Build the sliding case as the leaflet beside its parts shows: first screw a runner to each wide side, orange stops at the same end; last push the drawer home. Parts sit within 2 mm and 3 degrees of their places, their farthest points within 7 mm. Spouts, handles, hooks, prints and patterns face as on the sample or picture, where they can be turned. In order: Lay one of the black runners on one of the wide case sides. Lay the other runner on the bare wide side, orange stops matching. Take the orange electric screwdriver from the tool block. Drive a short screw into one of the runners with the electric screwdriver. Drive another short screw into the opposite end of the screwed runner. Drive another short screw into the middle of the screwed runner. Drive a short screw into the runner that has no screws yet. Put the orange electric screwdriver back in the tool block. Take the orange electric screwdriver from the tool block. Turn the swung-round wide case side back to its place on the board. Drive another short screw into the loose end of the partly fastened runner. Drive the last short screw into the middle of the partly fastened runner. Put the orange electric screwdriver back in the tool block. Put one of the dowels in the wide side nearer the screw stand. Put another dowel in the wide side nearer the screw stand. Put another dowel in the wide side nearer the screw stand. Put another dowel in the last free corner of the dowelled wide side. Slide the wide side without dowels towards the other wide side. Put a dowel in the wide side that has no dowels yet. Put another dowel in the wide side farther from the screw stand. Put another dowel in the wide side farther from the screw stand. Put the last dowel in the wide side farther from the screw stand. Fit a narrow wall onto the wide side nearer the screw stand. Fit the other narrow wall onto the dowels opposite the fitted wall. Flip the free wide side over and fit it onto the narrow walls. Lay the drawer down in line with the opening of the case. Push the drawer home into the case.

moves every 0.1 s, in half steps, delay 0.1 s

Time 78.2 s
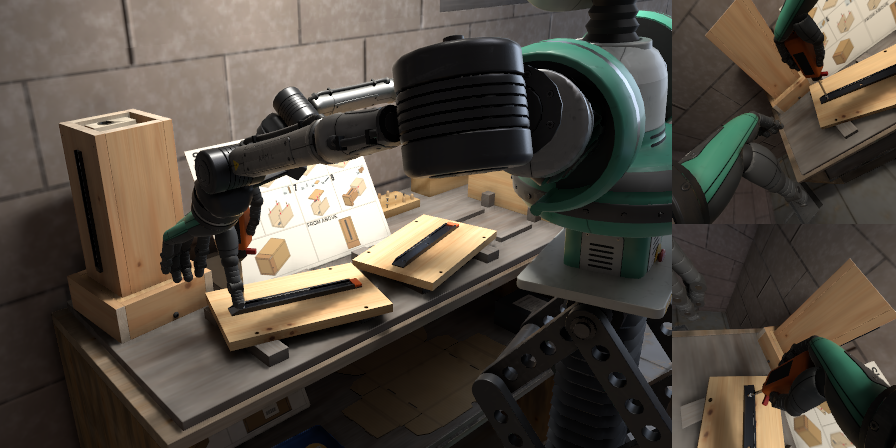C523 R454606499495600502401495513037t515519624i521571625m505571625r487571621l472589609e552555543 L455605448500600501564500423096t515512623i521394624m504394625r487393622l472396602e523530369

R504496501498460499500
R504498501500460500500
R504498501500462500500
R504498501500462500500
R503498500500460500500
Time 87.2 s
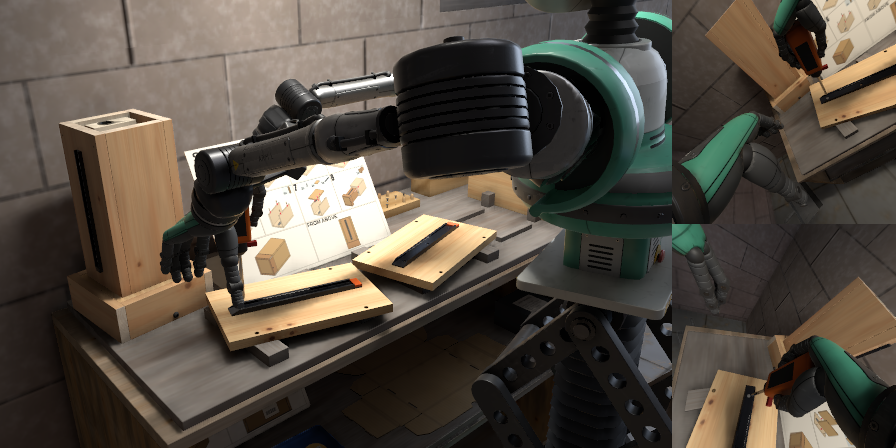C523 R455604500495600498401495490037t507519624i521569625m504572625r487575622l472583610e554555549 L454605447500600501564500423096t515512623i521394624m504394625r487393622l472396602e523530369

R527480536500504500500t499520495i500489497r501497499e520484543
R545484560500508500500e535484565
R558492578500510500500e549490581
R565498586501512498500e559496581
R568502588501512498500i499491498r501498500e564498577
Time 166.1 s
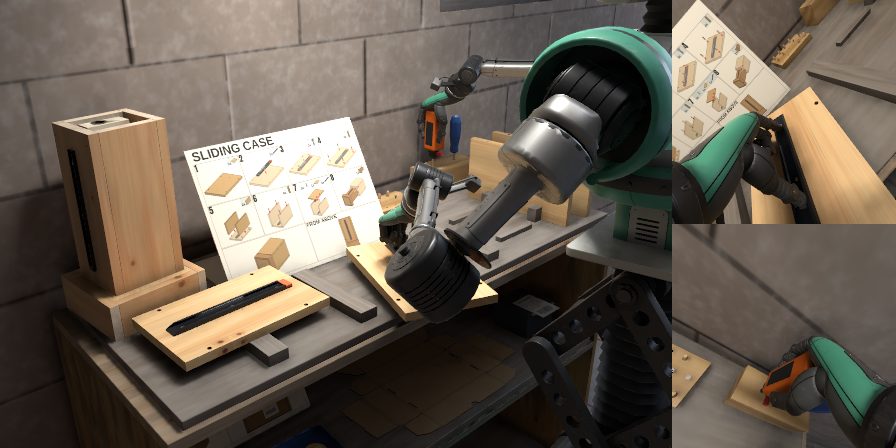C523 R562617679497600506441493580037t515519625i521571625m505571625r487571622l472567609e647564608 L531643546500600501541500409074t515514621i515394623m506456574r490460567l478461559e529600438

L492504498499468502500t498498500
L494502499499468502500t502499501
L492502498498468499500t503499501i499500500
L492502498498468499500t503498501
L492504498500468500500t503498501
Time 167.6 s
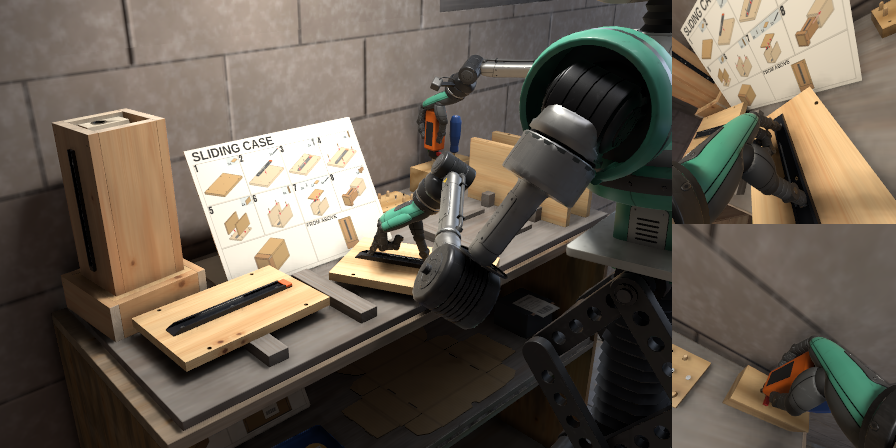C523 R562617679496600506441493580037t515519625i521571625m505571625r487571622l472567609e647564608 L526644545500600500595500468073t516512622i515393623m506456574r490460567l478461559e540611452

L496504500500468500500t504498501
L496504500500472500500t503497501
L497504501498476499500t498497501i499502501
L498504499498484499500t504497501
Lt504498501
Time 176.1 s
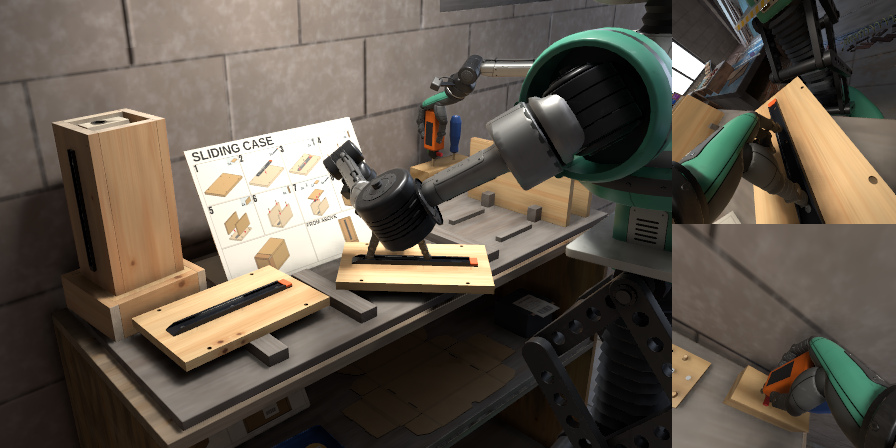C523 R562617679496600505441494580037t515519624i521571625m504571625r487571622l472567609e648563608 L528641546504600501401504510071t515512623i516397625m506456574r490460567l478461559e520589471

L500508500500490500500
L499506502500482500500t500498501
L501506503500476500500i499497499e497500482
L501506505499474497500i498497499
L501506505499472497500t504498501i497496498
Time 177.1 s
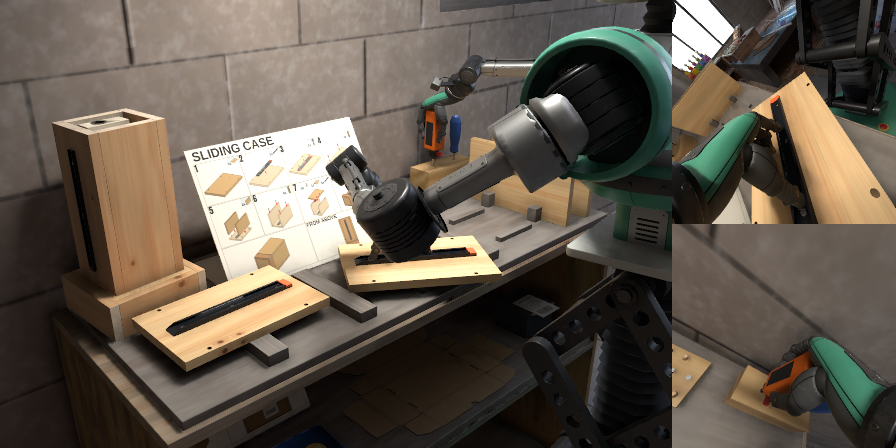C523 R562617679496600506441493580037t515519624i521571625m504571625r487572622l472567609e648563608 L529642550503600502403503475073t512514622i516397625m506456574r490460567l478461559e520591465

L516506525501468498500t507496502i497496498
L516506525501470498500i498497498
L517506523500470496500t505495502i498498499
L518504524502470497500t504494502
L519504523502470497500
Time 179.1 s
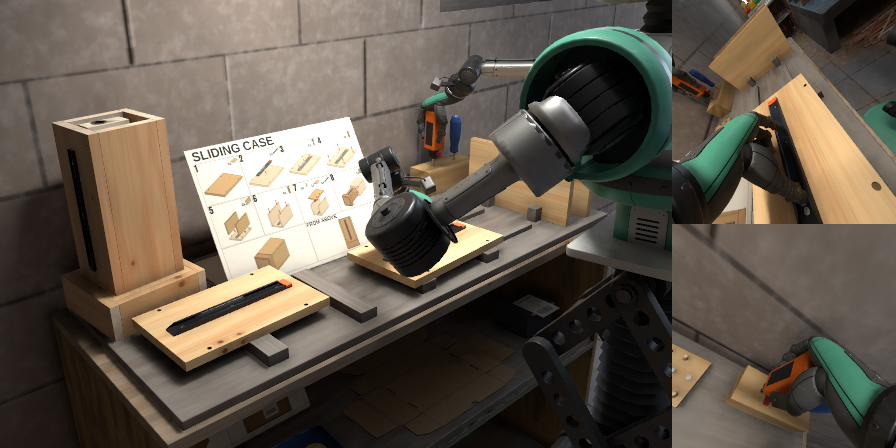C523 R562617679496600506441493580037t515519624i521571625m504571625r487572622l472567609e648563608 L539642564502600502431503427071t516512623i515395624m506456574r490460567l478461559e523596464

Lt501491502i500499500
hold
hold
Lt501492502
hold
Lt501494501
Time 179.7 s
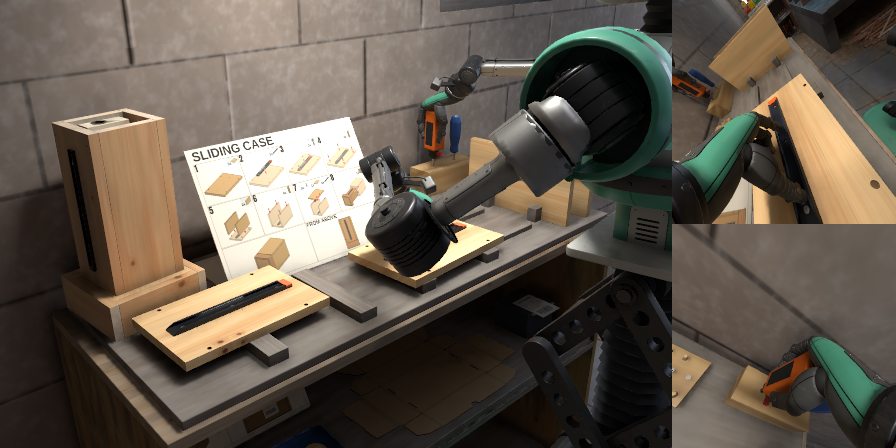C523 R562617679496600506441493580037t515519624i521571625m504571625r487572622l472567609e648563608 L539642564502600502431503427071t516511623i515395624m506456574r490460567l478461559e523596464

Lt500495501
Lt500496500
Lt500497500
hold
Lt500496501
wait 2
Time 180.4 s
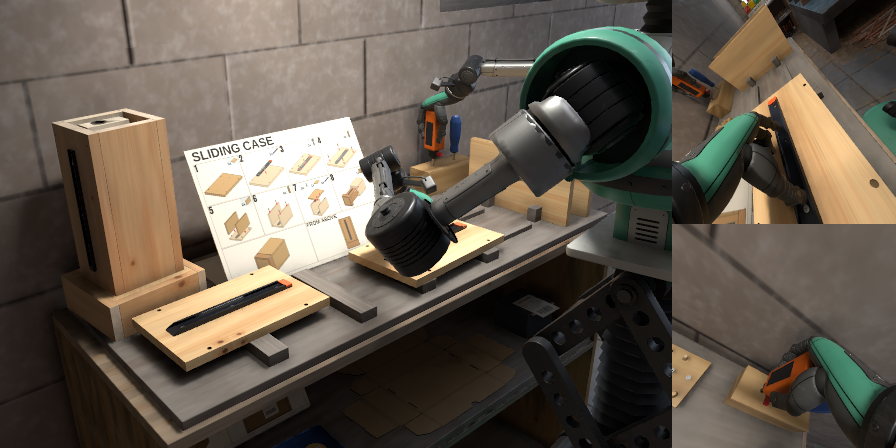C523 R562617679496600506441493580037t515519624i521571625m504571625r487572622l472567609e648563608 L539642564502600502431503427071t516511622i515395624m506456574r490460567l478461559e523596464

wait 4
Lt500496501
hold
hold
hold
Lt500497500
hold
hold
Lt500496501
hold
Rt501520496r501498500
hold
hold
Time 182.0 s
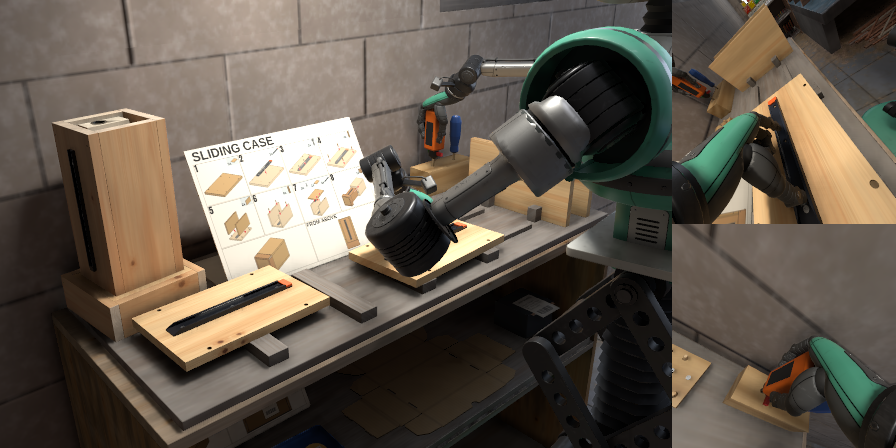C523 R562617679496600505441493580037t515519624i521571625m504571625r487572622l472567609e648563608 L539642564502600502431503427071t515511622i515395624m506456574r490460567l478461559e523596464

hold
hold
Lt500496501
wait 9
L498504499501500498500t500493502i500504501
L497500498
L498494499501500498500t499493502i500503501
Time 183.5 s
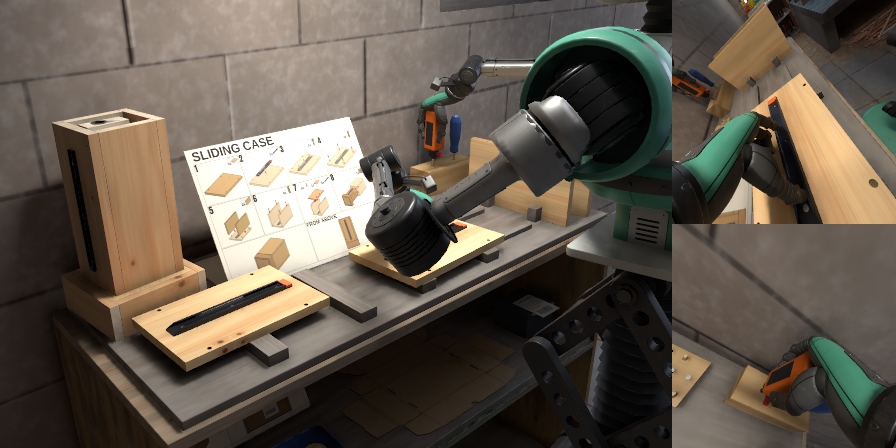C523 R562617679496600506441493580037t515519624i521571625m504571625r488572622l472567609e648563608 L539642564501600501431502427068t515510623i515397624m506456574r490460567l478461559e523596464

L501488498
L500480500
L500478500t500502500
L504484500502492501500t501504500e493492492
L511494502502482501500
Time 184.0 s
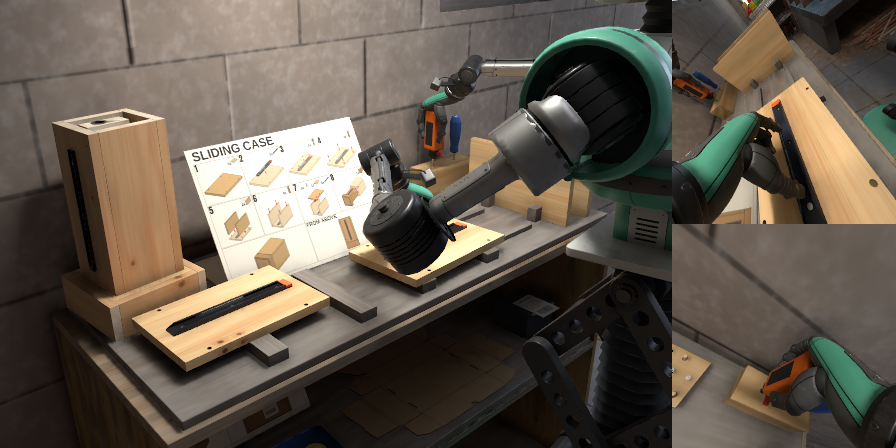C523 R562617679497600505441494580037t515519624i521571625m504571625r488572622l472567609e648563608 L539638564502600502432503427063t514505625i515399625m506456574r490460567l478461559e523595463

L517496503503472499500
L523496504503468499500
Rr499497499 L523496504504466500500
L525496505504464500500
L525496505503464499500
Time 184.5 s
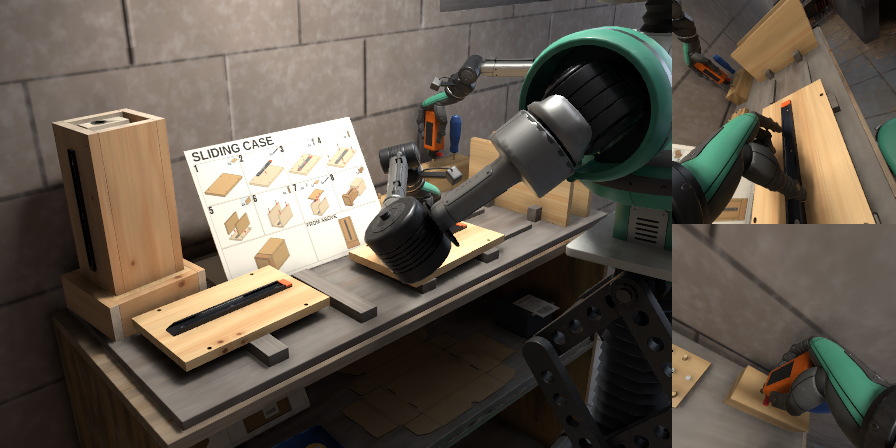C523 R562617679497600505441494580037t515519624i521571625m504571625r487572622l472567609e648563608 L543638565501600505454505411065t515508624i515399625m506456574r490460567l478461559e523596459

L525496505503464499500
L525496505504464500500
L527496506504462500500
L527498506502462501500
L524500507502464501500
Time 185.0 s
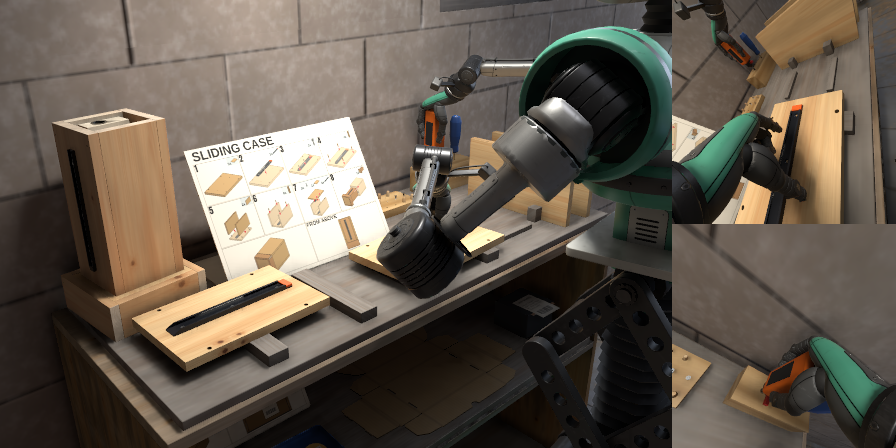C523 R562617679497600505441494580037t515519624i521571625m504571625r487571622l472567609e648563608 L550637566499600507486507401065t515508624i515399625m506456574r490460567l478461559e527601457

L524500507504464500500
L524502507504464500500e529526510
L525502505504464500500e530526515
L522502506502464501500e536526518
L524502507502462501500e541526521
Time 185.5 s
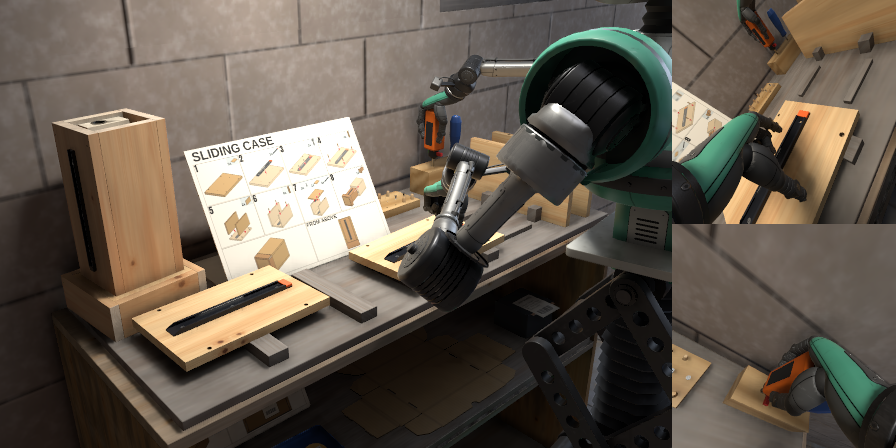C523 R562617679497600505441494580037t515519624i521571625m504571625r487571622l472567609e648563608 L555638568496600509518510402065t515508624i515399625m506456574r490460567l478461559e535608459

L524502507503462502500
L525504505503464502500
L525502505503464499500
L522502506503466499500
L520502505503468502500
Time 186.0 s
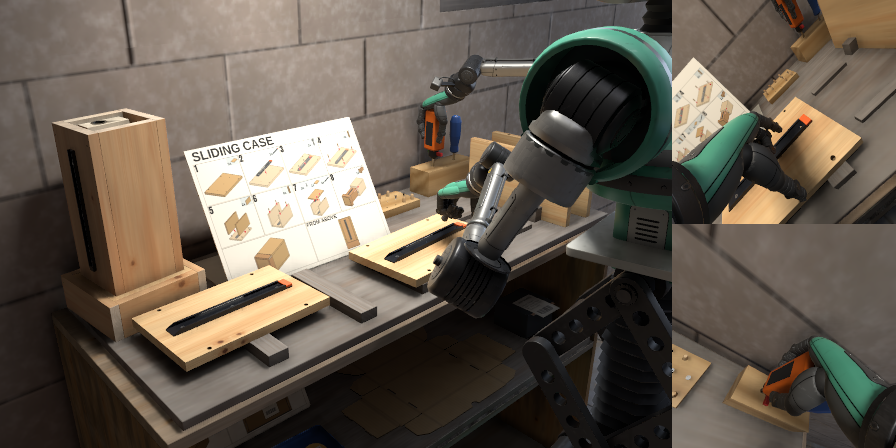C523 R562617679497600505441494580037t515519624i521571625m504571625r487571622l472567609e648563608 L562638570493599509550512414065t515508624i515399625m506456574r490460567l478461559e546614465

L518502506503472502500
L516502505502478501500
L512502503500482500500
L508500502500486500500
L504500500
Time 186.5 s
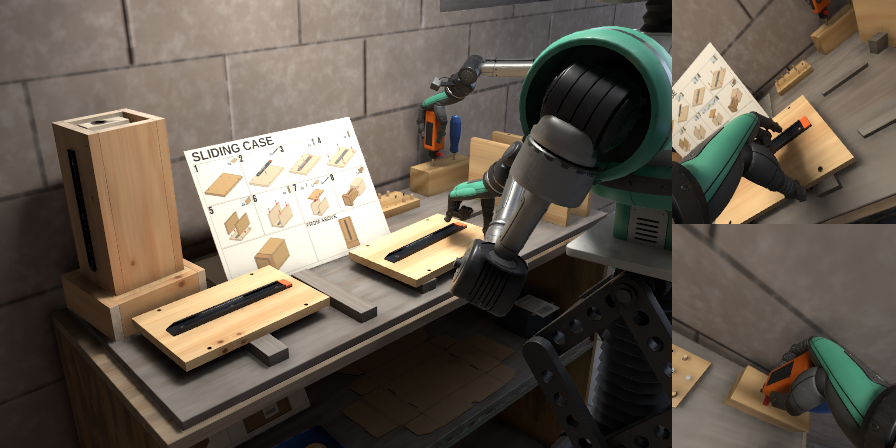C523 R562617679497600505441494580037t515519624i521571625m504571625r487571622l472567609e648563608 L566639571490599509567513427065t515508624i515399625m506456574r490460567l478461559e555617470

hold
R500498500
hold
L502502501
L502512501
L502524501e496500495
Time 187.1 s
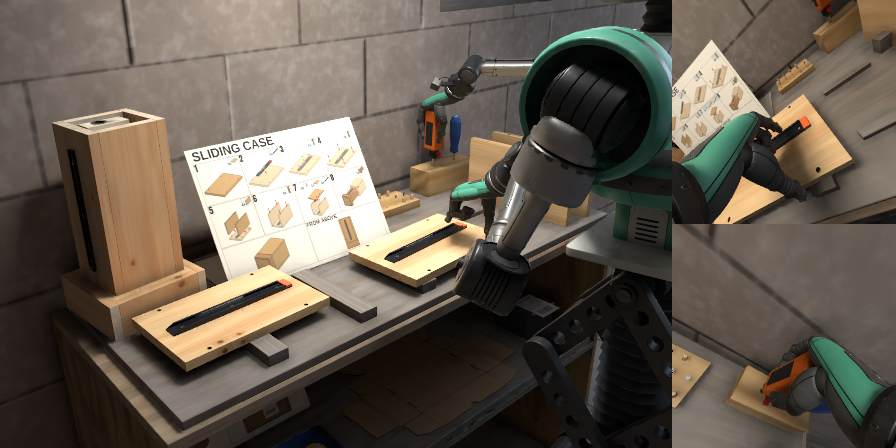C523 R562617679497600505441494580037t515519624i521571625m504571625r487571622l472567609e647563608 L566640571490599509568514428065t515508624i515399625m506456574r490460567l478461559e556617471

L500530500
L499524502
L500514500
Rt499520495r501497500
hold
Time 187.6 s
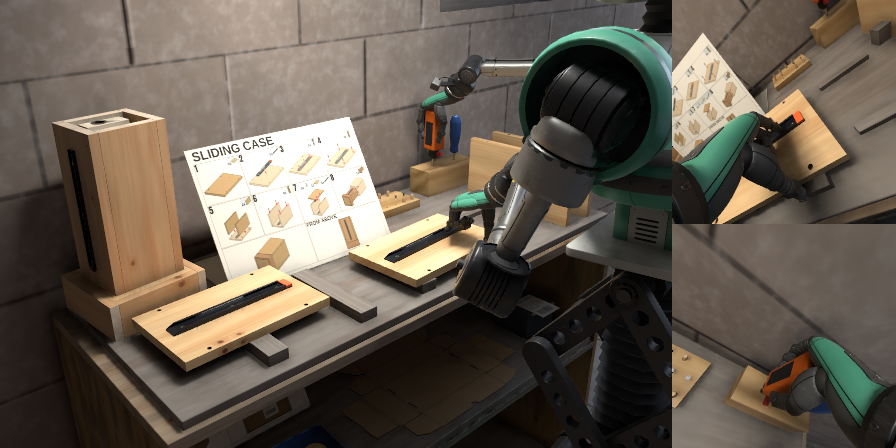C523 R562617679497600505441494580037t515519624i521571625m504571625r487571622l472567609e647563608 L566645571490599509568514428066t515508624i515398625m506456574r490460567l478461559e556618470

L500500500
Lt500498500i500505501
hold
Lt500494501i500509502m500500498r500500498l501500499
Lt500489502i500513502m500500497r500500497l501500497
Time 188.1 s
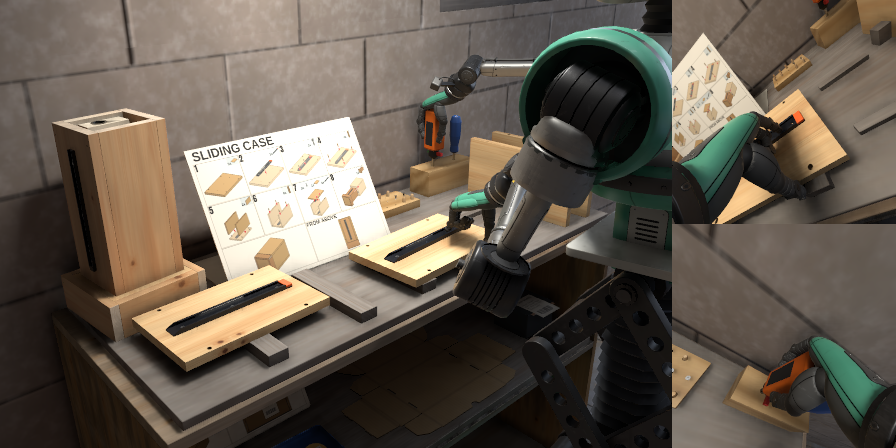C523 R562617679497600505441494580037t515519624i521571625m504571625r487572622l472567609e647563608 L566645571490599509568514428062t515505625i515400625m506456574r490460566l478461559e556618470

Lt500489502i500514502m500500497r500500497
Lt500494501i500509501m500500497r500500497l500500497
Lt500493501i500508501m500500497r500500497l500500498
Lt500492501i500509501m500500497r500500497l500500498
Lt500491501i501510501m500500497r500500497l500499498
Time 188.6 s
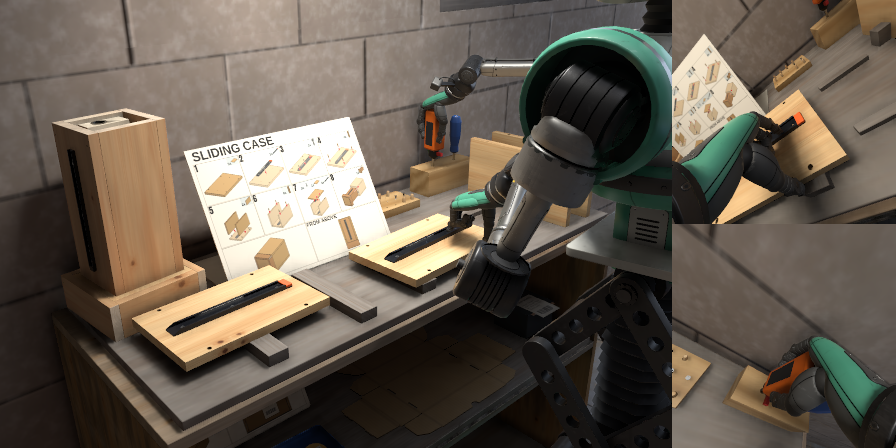C523 R562617679496600506441493580037t515519624i521571625m504571625r487572622l472567609e647563608 L566645571489599510568514428057t515502625i515405626m506456570r490460562l479460556e556618470

Lm500500497r500500497l501499498
Li501510501m500500497r500499497l500499498
Lt500490501m500500497l500499498
Lm500500497
Lm500499498r499499499l500499498
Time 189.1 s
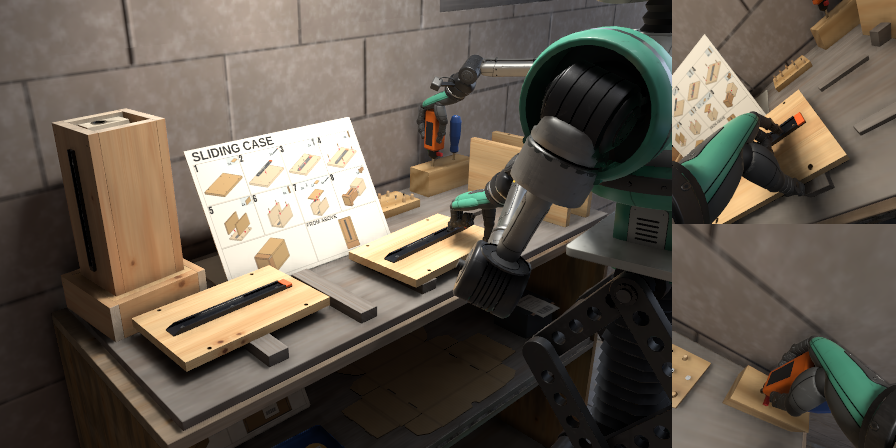C523 R562617679496600506441493580037t515519624i521571625m504571625r487572622l472567609e647563608 L566645571489599510568514428056t515501625i515406626m506456565r490459558l478459552e556618470

hold
Lt500493501i500508501r500499499l500500499
Lt500498500i500503500r501500500l500500501
Lt500501500i500499500m500501501
Lt500501500i500498500r500501501
Lt500501500
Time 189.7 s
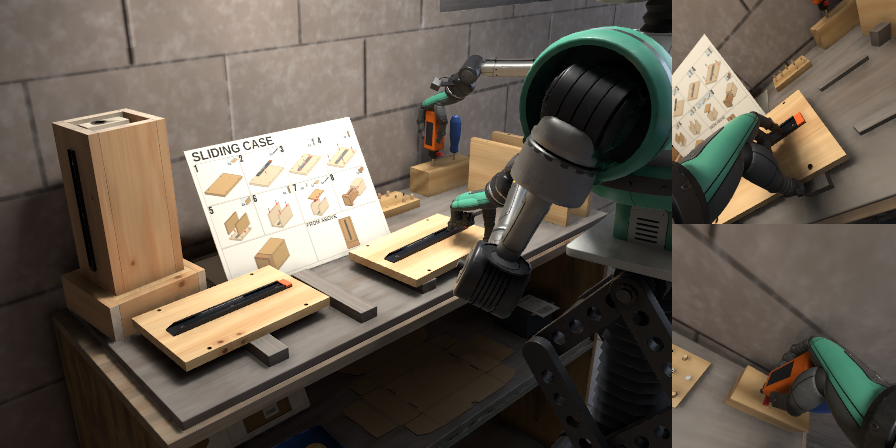C523 R562617679496600506441493580037t515519624i521571625m504571625r487572622l472567609e647563608 L566645571489599510568514428058t515503625i515404626m506456564r491459557l478458552e556618470

hold
Rt500519496r500496499
hold
hold
L500498500500500500500
L500494500
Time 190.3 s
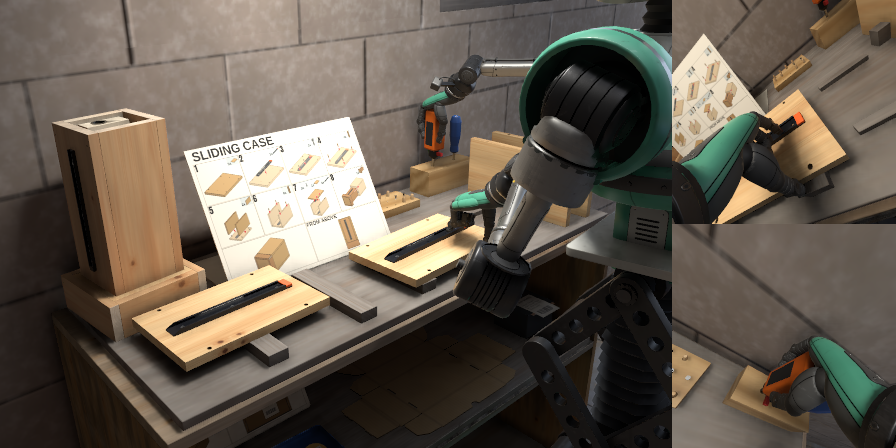C523 R562617679496600505441493580037t515519624i521571625m504571625r487571622l472567609e647563608 L566645571489599509568514428058t515503625i514404626m506456564r490460558l478458552e556618470

L500486500i501499500
L500478500i500498500m500500501r500500501l500501501
L500472500
L500470500t500501500i500499500m500500503r500500502l500500501
L500480500t500502500i500499500m500500506r500501503l500500502
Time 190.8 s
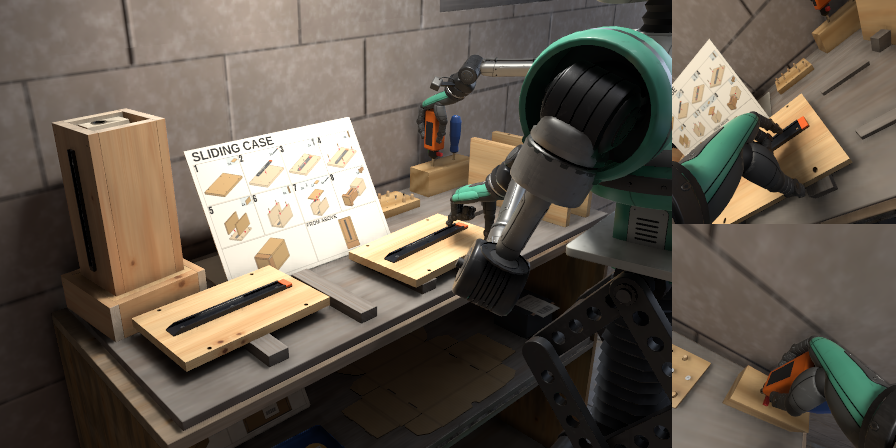C523 R562617679497600505441494580037t515519624i521571625m504571625r487571622l472567609e647563608 L566640571489599509568514428060t515503625i515401626m506456565r490460558l478459553e556617471

Lt500502500m500500506r500500506l501503503
Lt500502500i500499500m500500506l501502504
Lm500500504
L501498498500502500500m500500503r500500502l500500504
L491494495500510500500t500495500i500506500
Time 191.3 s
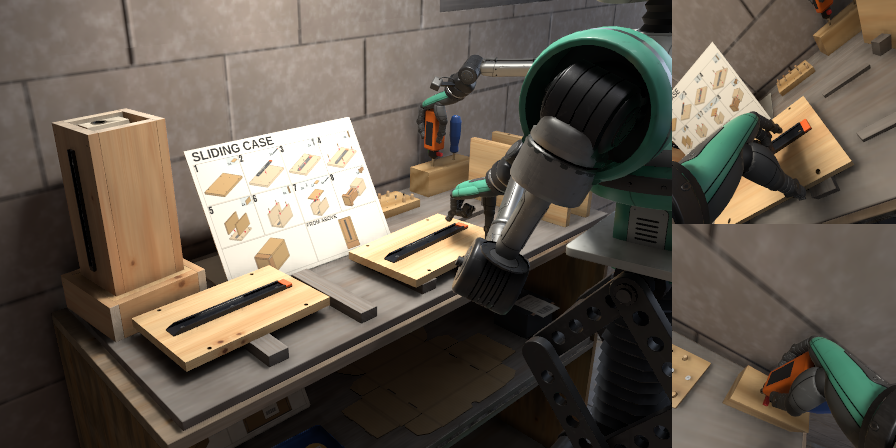C523 R562617679497600505441494580037t515519624i521571625m504571625r487571622l472567609e647563608 L566639571490599509568514428063t515506625i515400626m506457573r491460565l479461557e556617472

L482490492499518502500t500490500i500510500
L470486487497526501500t500490499i500510499
L464484486496534500500t500492499i500509499
L461488484496538500500t500491500i500511500
L460494486496538500500t500488500i500513500
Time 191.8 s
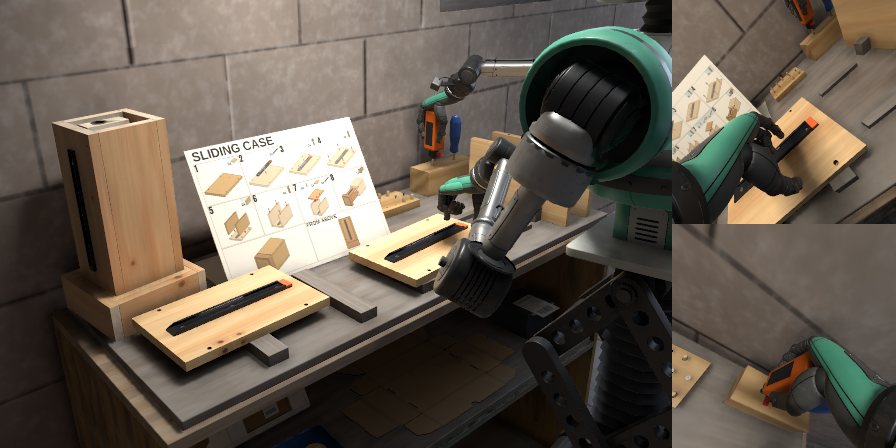C523 R562617679496600505441494580037t515519624i521571625m504571625r487571622l472567609e647563608 L560636569491599509550512414044t515494624i515414625m506456574r491460566l478461560e549615466

L461498487496538500500t500489500i500512500
L462500485496538500500t500490500i500512500e445468464
L461500484498538499500t500491500i500511500
L461500484497538498500t500491500i500505500
L461500484496538500500i500503500
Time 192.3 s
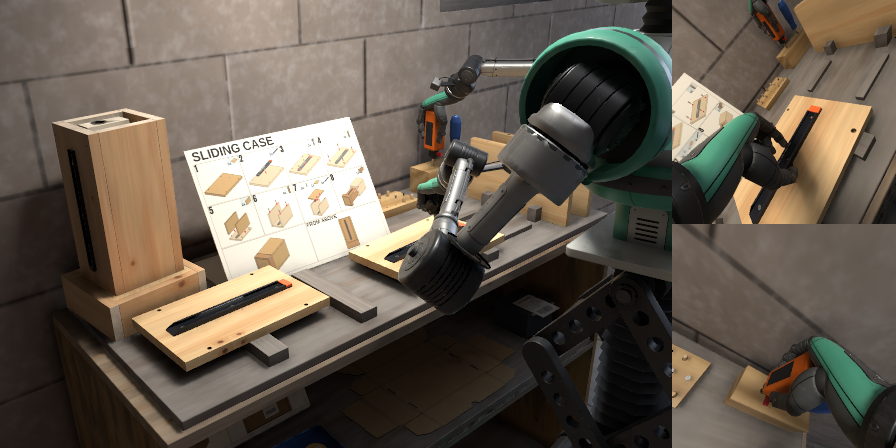C523 R562617679497600505441494580037t515519624i521571625m504571625r487571622l472567609e648563608 L550635565495599509518510402019t515478625i515433626m506457574r491460566l478461560e535608457

L461500487496538500500t501492498i502511497m500500499r500500499l501500499
L461502487496538500500t500499500i500502500m500500501r499500500l501500500
L461500487497538498500t500497499i500503499m500500501
L461500484497538498500t501485496i501512496m500500498r500500499l500499498
L461500484496538500500t500500501i500498501m500500499r500500501l500499500
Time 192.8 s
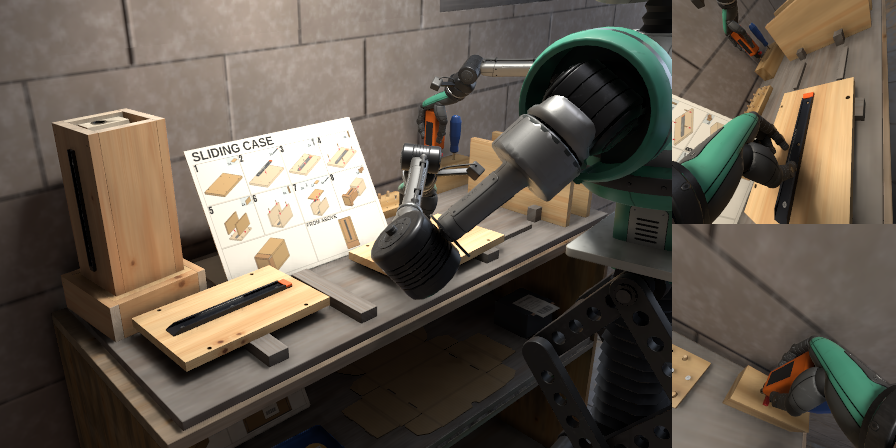C523 R562617679497600505441494580037t515519624i521571625m504571625r487571622l472567609e648563608 L540635562498600507484506402009t515471624i516438624m506457575r490460565l479461560e525598452

L461502484496538500500t500496500i500503500r500499500
L461502487496538500500t499507502i498491502m500500501r500500501l500501501
L461500487496538500500i499495501m500500501
L464500486497538501500
L464502486497536501500
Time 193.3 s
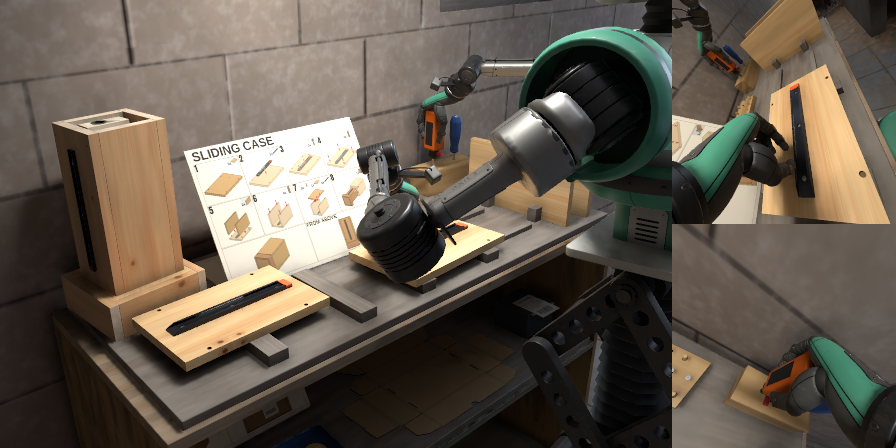C523 R562617679497600505441494580037t515519624i521571625m504571625r487571622l472567609e648563608 L530635558500600504451503413008t515470624i515437625m506456574r490460566l479461560e520592452

L466502487496534500500
L471500490496530500500
L477502491497526501500
L483512493497518501500
L490520494497510501500
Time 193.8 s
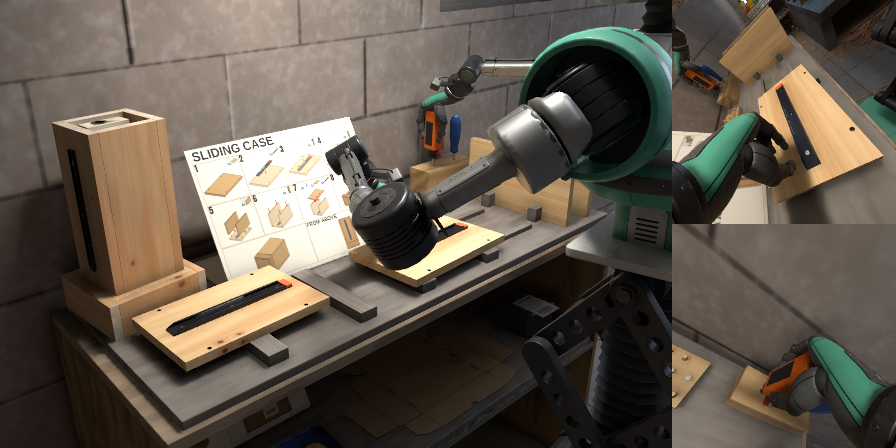C523 R562617679497600505441494580037t515519624i521571625m504571625r487571622l472567609e648563608 L522636555500600502429502429009t515470624i515436625m506456574r490460566l479461560e518590457

L498516496
hold
hold
hold
L500508500503500499500
L500516500504500498500
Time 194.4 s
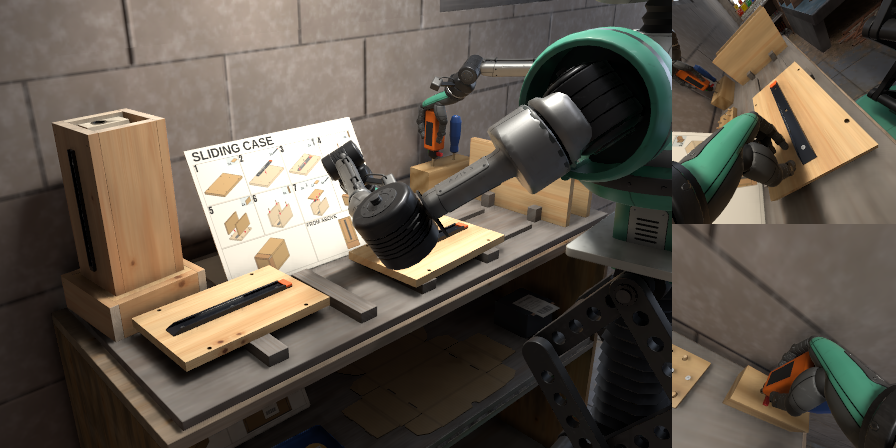C523 R562617679497600505441494580037t515519624i521571625m504571625r487571622l472567609e648563608 L521638555500600501427501431009t515470624i515436625m506456574r490460566l479461559e519590458

L500520500505500496500
L498518499505500496500
L500516500
L500516500502500497500
hold
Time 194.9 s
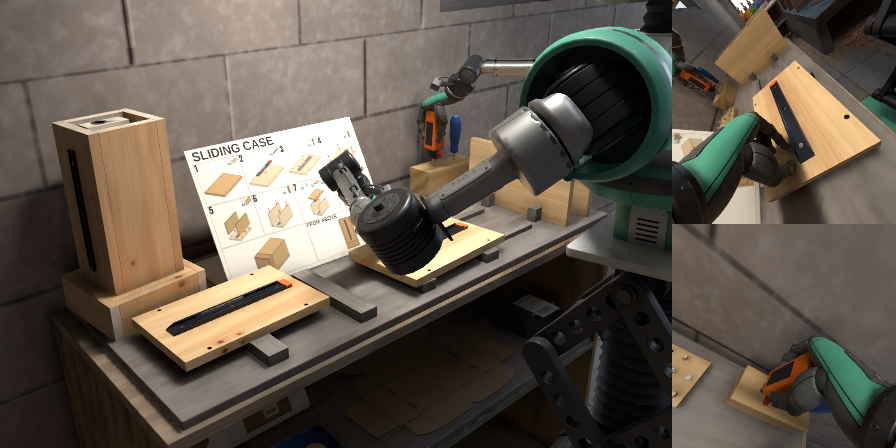C523 R562617679497600505441494580037t515519624i521571625m504571625r487571622l472567609e647563608 L521642555503600505428505431009t516470624i515436625m506456574r490460566l479461560e520592458

hold
hold
R499490502
R499478502 Lt498500501
R499458502
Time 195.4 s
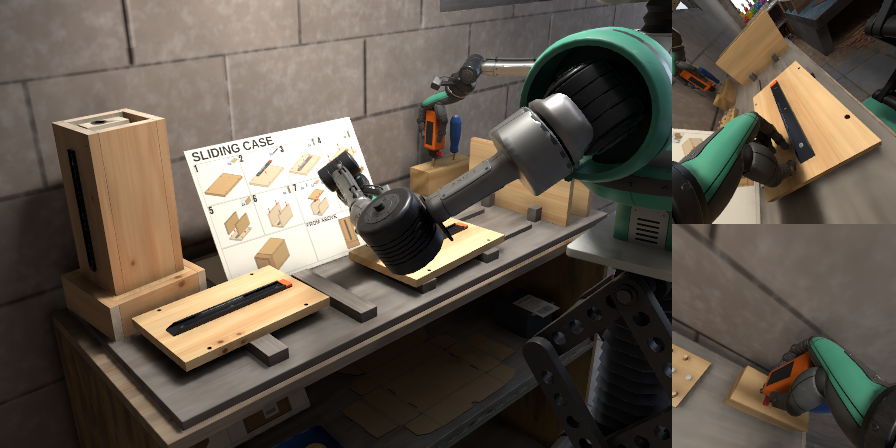C523 R562616679496600506441493580037t515519624i521571625m504571625r487571622l472567609e648563608 L521642555503600505428506431010t516471624i515436625m506456574r490460566l479461560e520592458

R499444502
R499436502 L501518498
R497436501
R497444501 Lt497500500
R497454498
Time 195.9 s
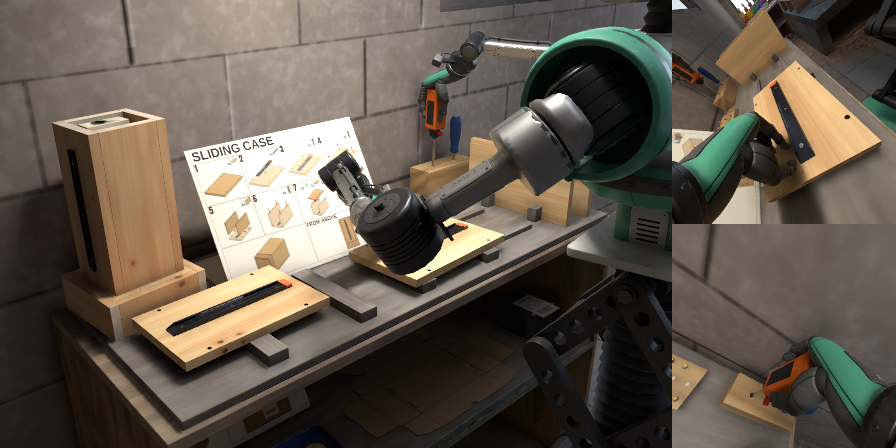C523 R562601679496600506441493580037t515519624i521571625m504571625r487571622l472567609e648559609 L521642555503600505428506431009t516470625i515436625m506456574r490460566l479461560e520592458

R492472486500494500500
R486486471500486500500
R480496451501476498500
R471498437501470498500 Lt497501500
R464500431498466499500
